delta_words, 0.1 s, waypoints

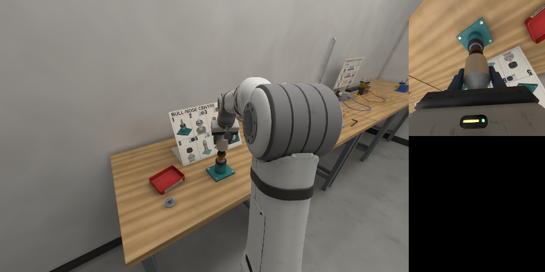R 83 417 622, -2 95 32, -100 0 -6, 56. Camera 608, 0 53 85, 100 0 0

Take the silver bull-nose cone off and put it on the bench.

R right 44 up 7 away 7 tipaway 0 close 10
